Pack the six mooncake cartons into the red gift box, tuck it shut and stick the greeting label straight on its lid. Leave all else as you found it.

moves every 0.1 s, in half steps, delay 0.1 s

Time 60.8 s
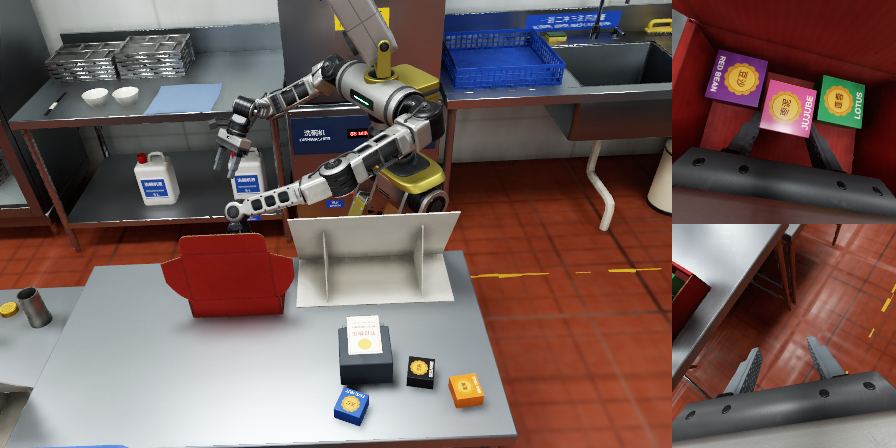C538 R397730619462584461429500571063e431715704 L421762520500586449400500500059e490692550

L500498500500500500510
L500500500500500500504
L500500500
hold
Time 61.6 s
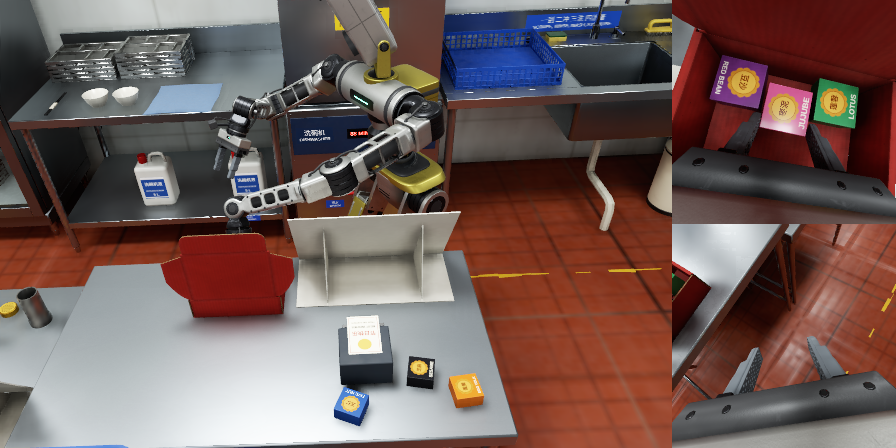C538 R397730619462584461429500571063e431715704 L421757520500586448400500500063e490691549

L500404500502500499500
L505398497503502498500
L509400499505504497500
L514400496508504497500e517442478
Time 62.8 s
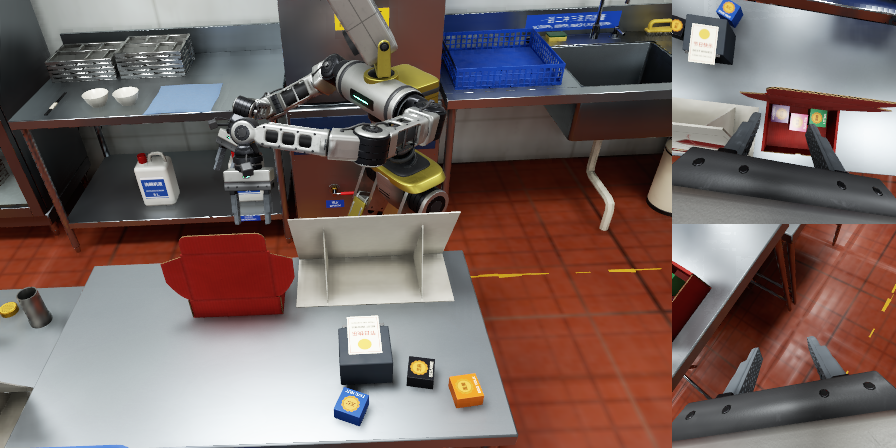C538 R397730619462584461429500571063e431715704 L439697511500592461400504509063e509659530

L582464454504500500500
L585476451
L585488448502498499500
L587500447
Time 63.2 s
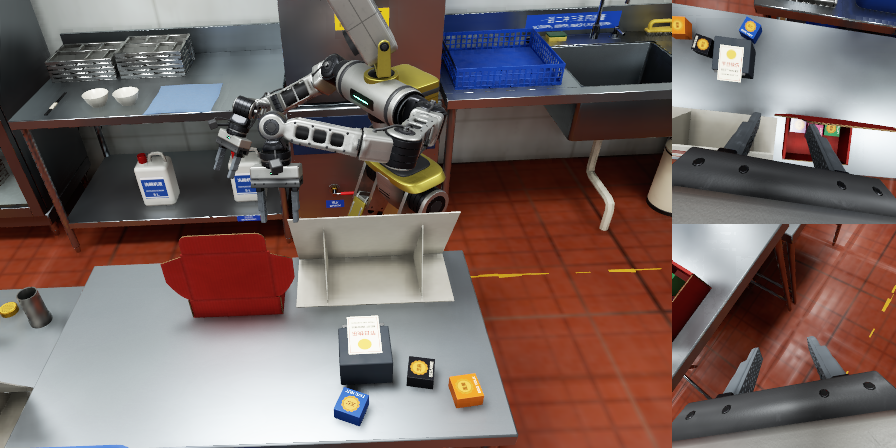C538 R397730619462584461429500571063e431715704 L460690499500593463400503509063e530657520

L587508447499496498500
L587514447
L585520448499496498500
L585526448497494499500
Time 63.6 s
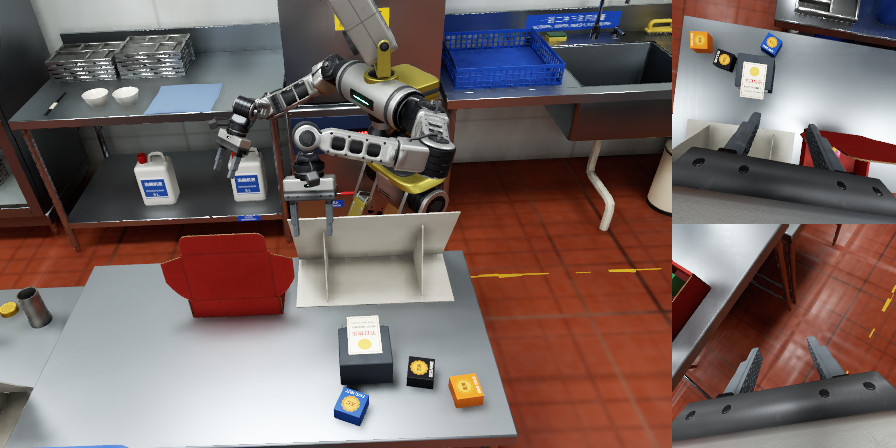C538 R397730619462584461429500571063e431715704 L478692489501593463400504507063e544660517

L583530447496494500500
L581536448497494502500
L581538448497494499500
L579540449496494500500
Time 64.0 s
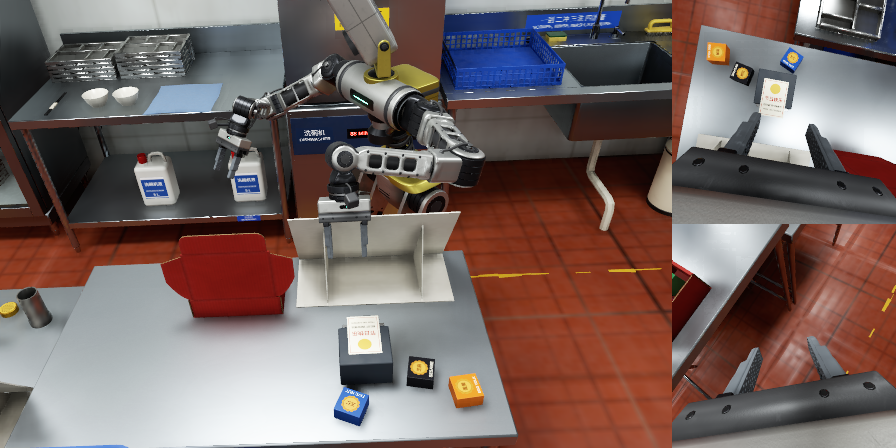C538 R397730619462584461429500571063e431715704 L496699477502592461400503502063e561666516

L578544448496494500500
L578546450496494500500
L576546452496494500500
L576548452494494502500
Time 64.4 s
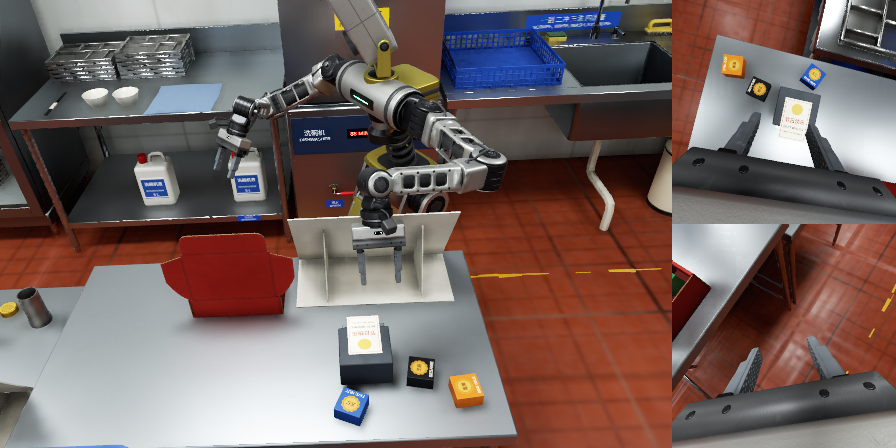C538 R397730619462584461429500571063e431715704 L516710465504590458400503497063e577672520

L576550452494494502500
L575552450494494502500
L573554451493494500500
L572556454493494500500
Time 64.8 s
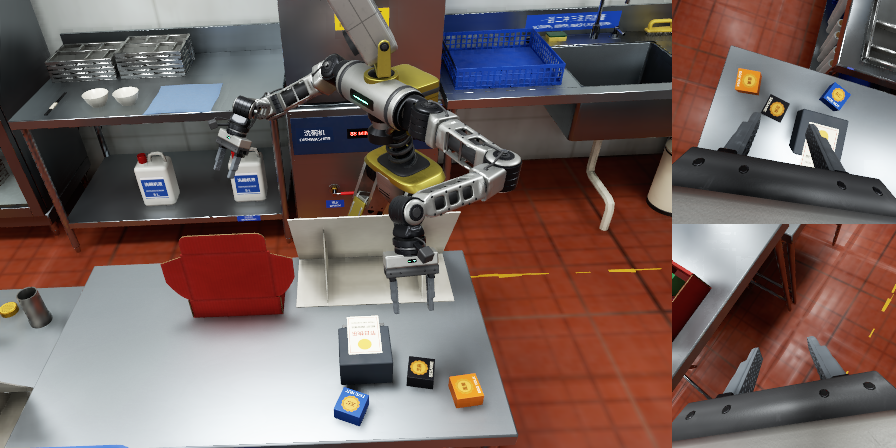C538 R397730619462584461429500571063e431715704 L530721455505589454400502493063e585675523

L571556455494494502500
L571556455494494502500
L569556456494494502500
L559548462496496500500
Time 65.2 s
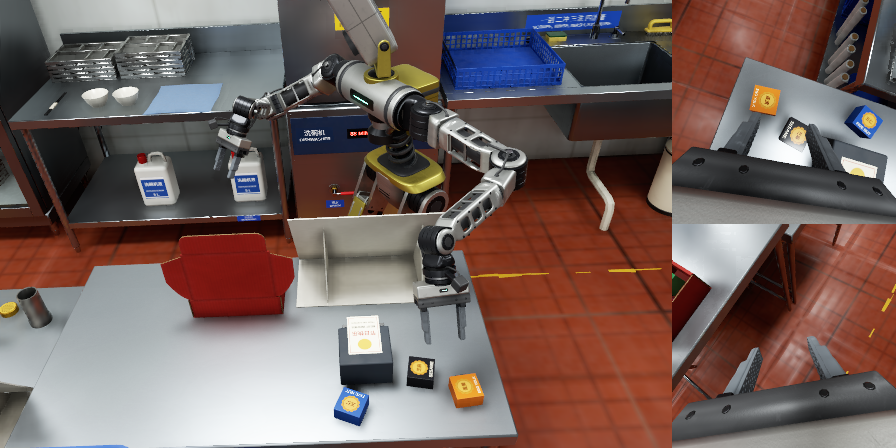C538 R397730619462584461429500571063e431715704 L548735444507586450401501487063e590676526

L545536471497496499500
L525522484
L510510494
hold
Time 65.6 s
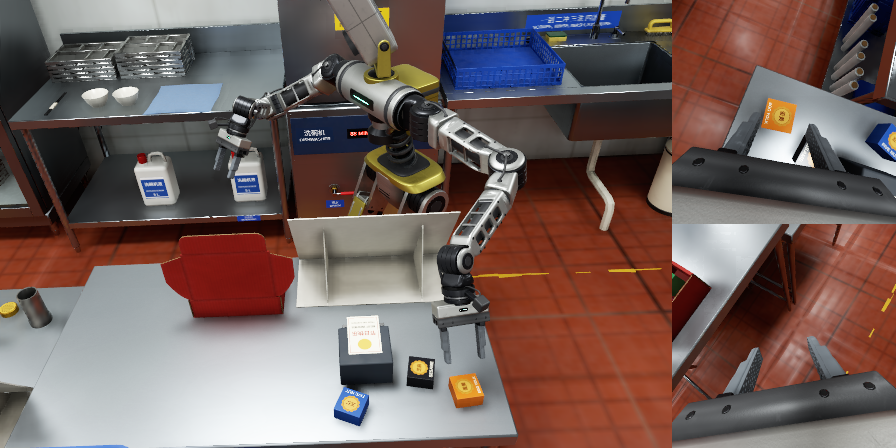C538 R397730619462584461429500571063e431715704 L555740439508586449401501486063e590676526

hold
hold
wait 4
L503516486500502500522
L507536474
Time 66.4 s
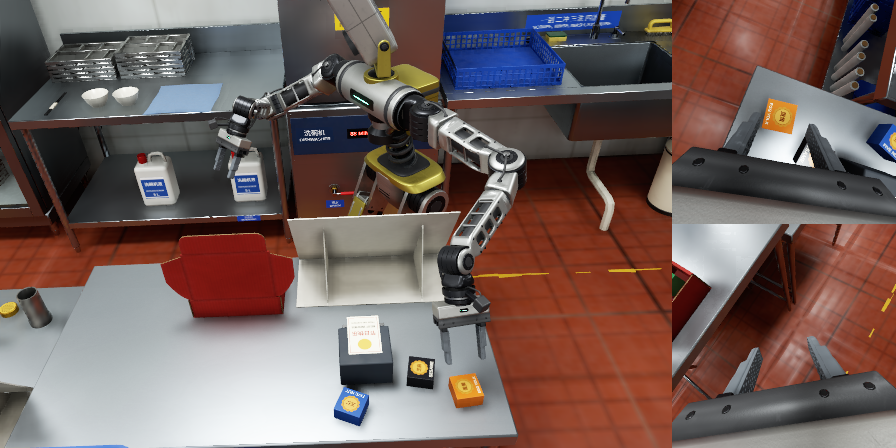C538 R397730619462584461429500571063e431715704 L555742438508586449401501486080e589676525

L507552474
L507556477500502500500
L506552487
L502546496
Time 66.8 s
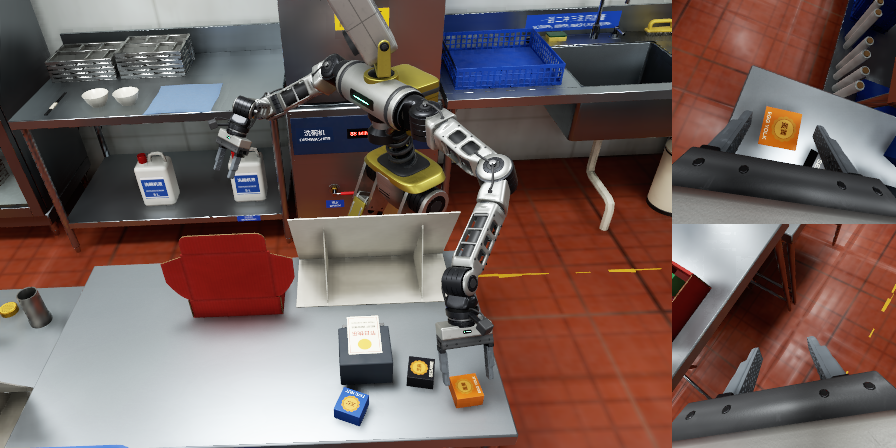C538 R397730619462584461429500571063e431715704 L557754433507586449401501487085e581679521

L500544500
L500540500
L500524500
hold
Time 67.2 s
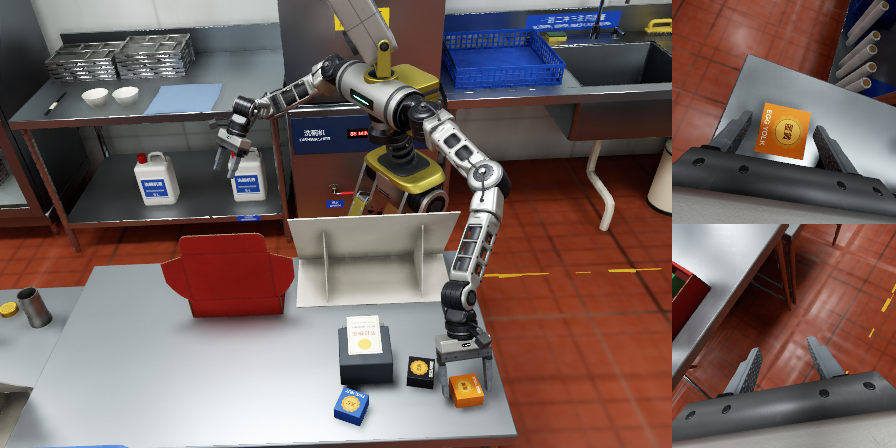C538 R397730619462584461429500571063e431715704 L557761433507586449401501487085e578681520

hold
hold
L500500500498500501460
L500500500498500501460
L501500502500500500460
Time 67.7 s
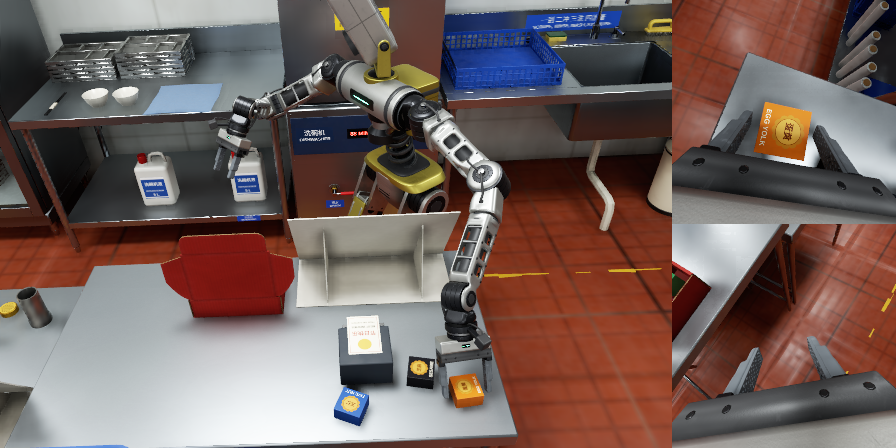C538 R397730619462584461429500571063e431715704 L557762433507586449401500487081e578681520

L500500500502500499490
L498484501500500500490
L497454502500500500490
L481434512
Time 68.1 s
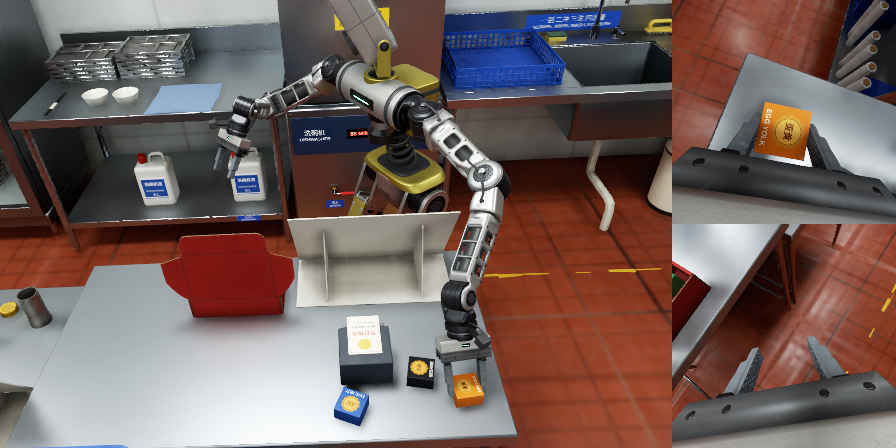C538 R397730619462584461429500571063e431715704 L557759433507586449401500487060e581680521

L453430530500502500500
L434432542500506500500
L429434545500506500500
L428434544500508500500
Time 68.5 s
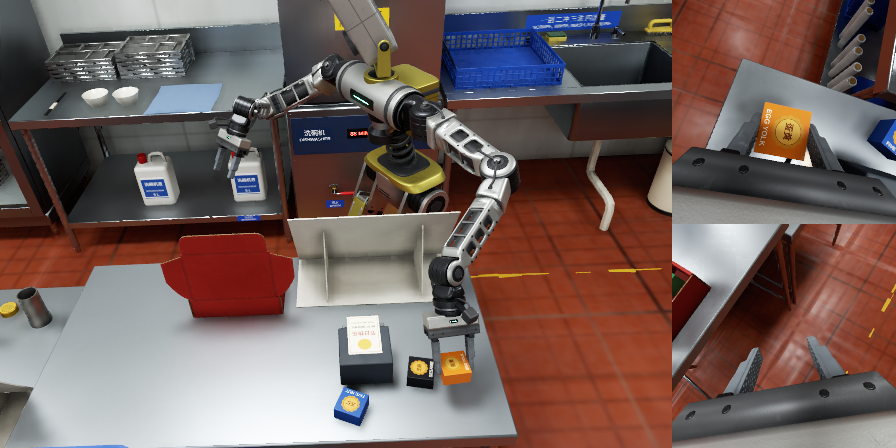C538 R397730619462584461429500571063e431715704 L546744440505585448400500490060e586677524

L425434543500510500500
L424434541500510500500
L423436540502512499500
L423436540502514499500
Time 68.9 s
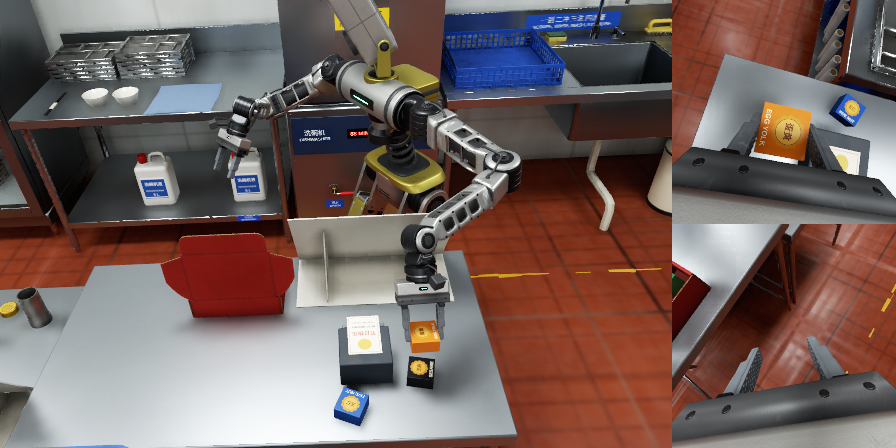C538 R397730619462584461429500571063e431715704 L529729450502585448400501497060e584676523

L423436540500514500500
L423436540500514500500
Re500500500 L420436539500516500500e461484484
L420436539500518500500
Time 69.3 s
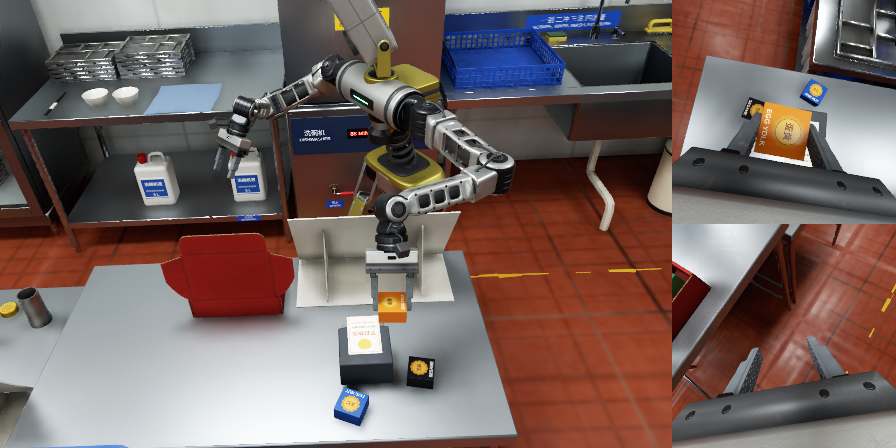C538 R397730619462584461429500571063e431715704 L515716458497585448400501507060e579675520

L420438539500518500500
L420440539500518500500
L418442538500518500500
L416442539500518500500
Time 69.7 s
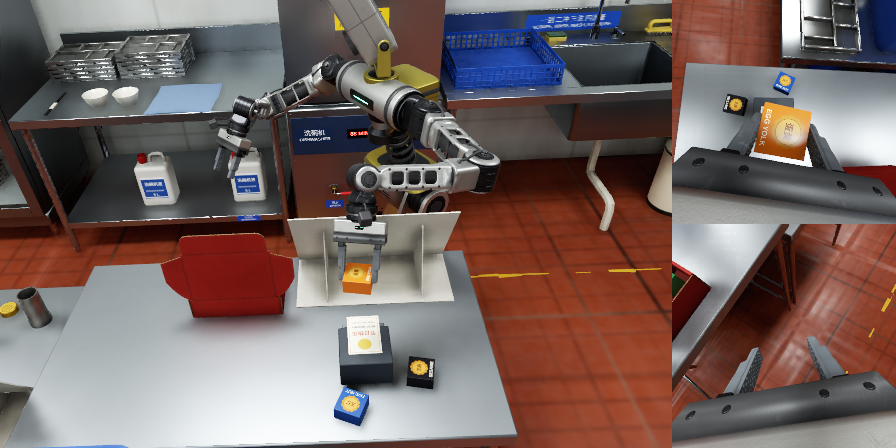C538 R397730619462584461429500571063e431715704 L497702466490585449402501521060e569670517

L416444539498520501500
L414446541498520501500e437470498
L413450542500520500500e435468502
L412452544500520500500e429472505
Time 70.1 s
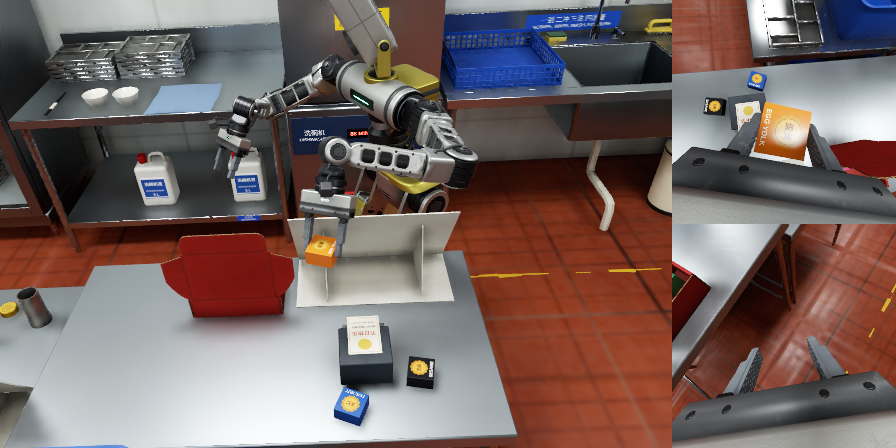C538 R397730619462584461429500571063e431714704 L475688476482585451407501537060e551663516

L412456544498520501500e430474509
L410464545498518501500e426474514
L408470549498516501500e422476519
L407480552498514501500e422480523
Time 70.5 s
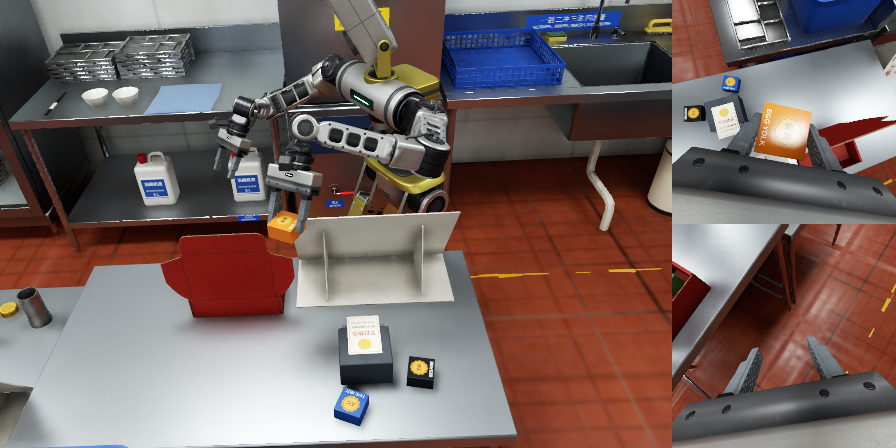C538 R397730619462584461429500571063e431715704 L455679487475585454413502550060e534657519

L409490554500512500500
L412506556500508500500
L419524559
L428542558498494501500
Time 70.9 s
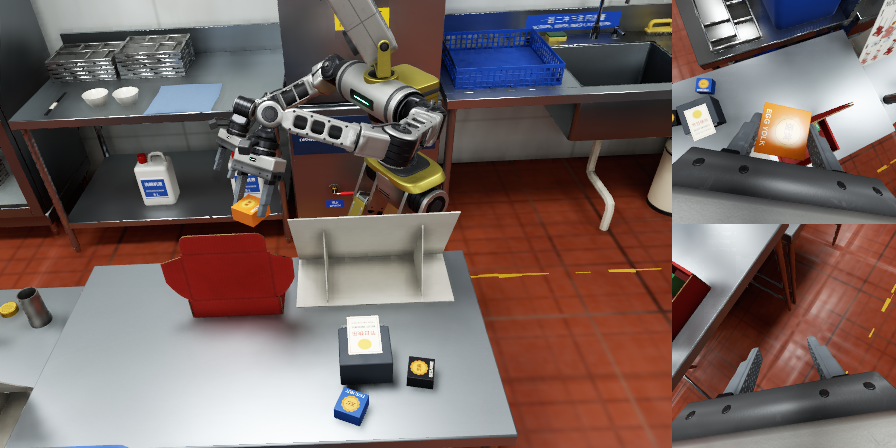C538 R397730619462584461429500571063e431715704 L435679499472585455417502556060e517656525

L440558558500488500500
L452574555501482502500
L465584549501478502500
L477590546500474500500
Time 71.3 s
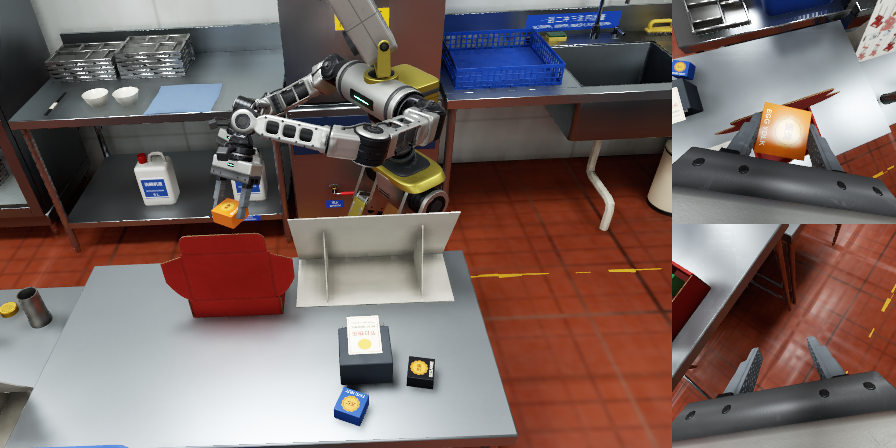C538 R397730619462584461429500571063e431715704 L424691510476585453413502549060e507659531

L485594543500472500500
L490594540501470502500
L495596537503468501500
L501600535503468501500
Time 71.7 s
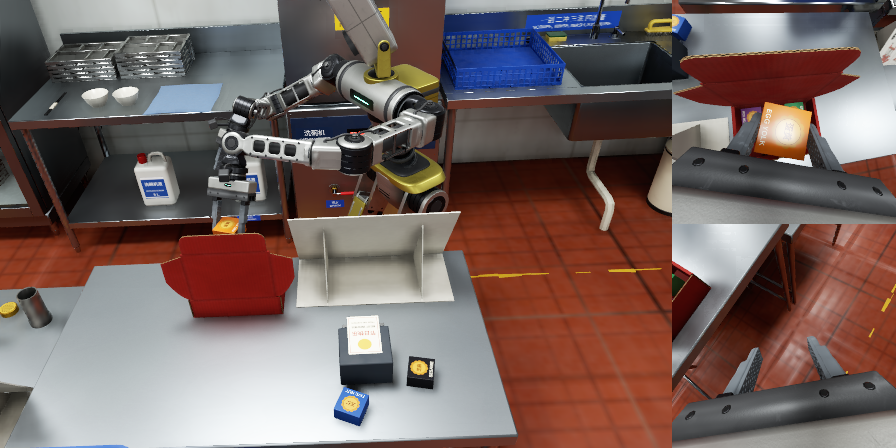C538 R397730619462584461429500571063e431715704 L419714521487585449403501526060e497671538

L504600533500470500500
L504590528500472500500
L501576523501478502500
L498552515501488502500
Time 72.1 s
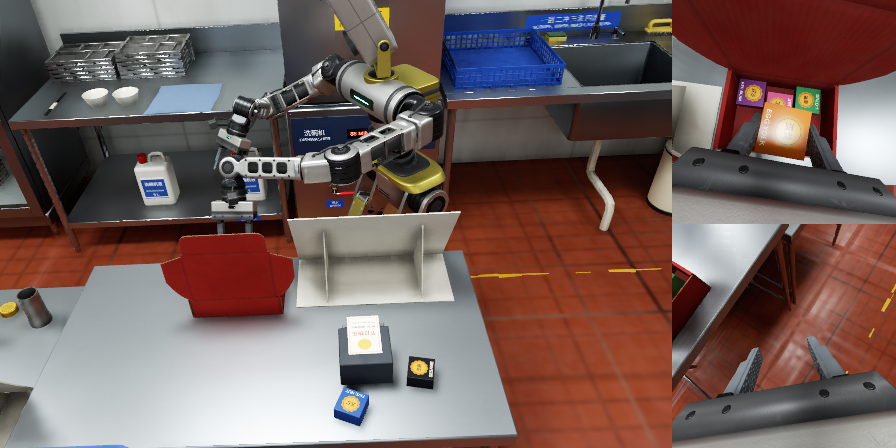C538 R397730619462584461429500571063e431715704 L420735527499586448400501503060e491682545

L500526507500496500500
hold
L500500500
hold
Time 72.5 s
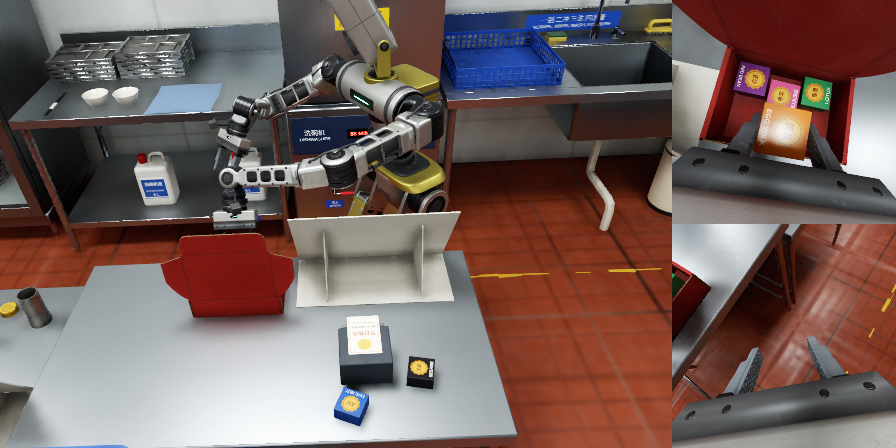C538 R397730619462584461429500571063e431715704 L420741529500586449400500500060e490684546

hold
L501522502
L502546503
L501558502
L500554500
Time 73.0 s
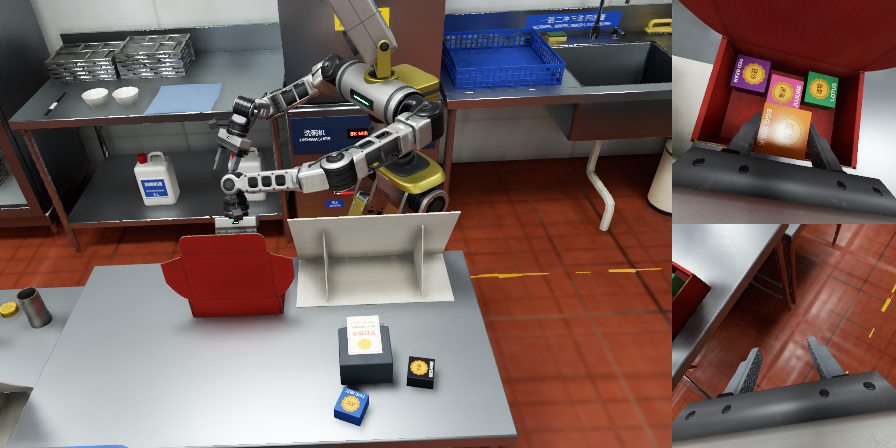C538 R397730619462584461429500571063e431715704 L420748529501586449400500500060e490686547

L501546502
L500538500
L500532493
L499526487
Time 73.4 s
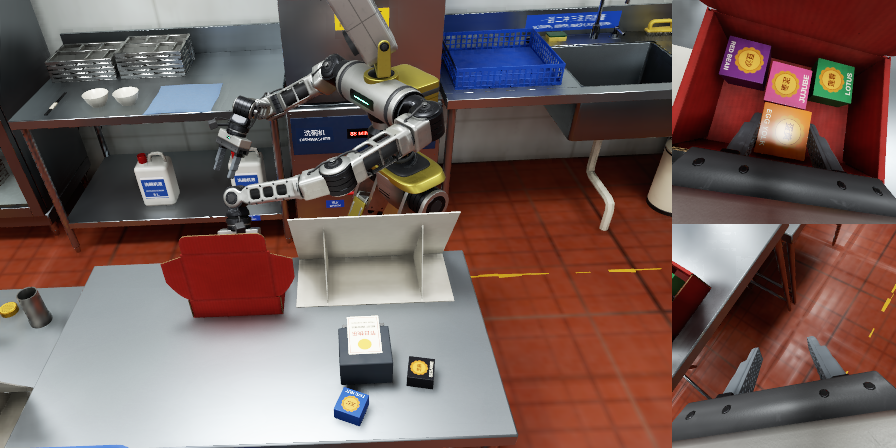C538 R397730619462584461429500571063e431715704 L420758529500586449400500500060e489692550

L500516481
L502508477
L501502483
hold
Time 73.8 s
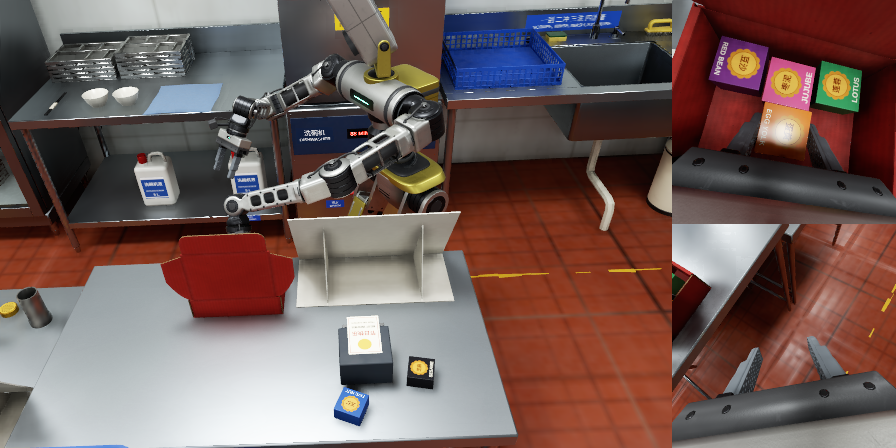C538 R397730619462584461429500571063e431715704 L420761525500586449400500500060e489694551

L500500500
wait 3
L500500500500500500510
L500500500500500500504
R515498498500504500500 L500484500
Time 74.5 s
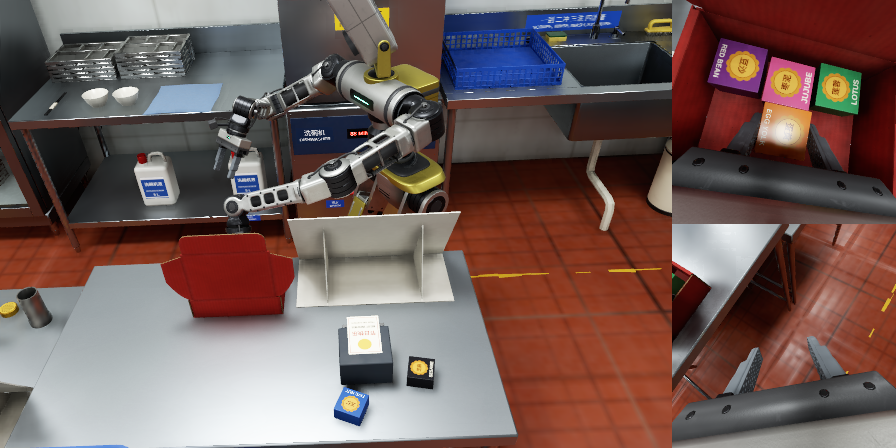C538 R397730619462584461429500571063e431715704 L420761524500586448400500500061e489694551

R541494493501514497500 L500456500
R568490487501522494500 L502430503500502500500
R586488486503526493500e486498456 L508412509500506500500
R593492486502526496500e476480458 L516412525500514500500
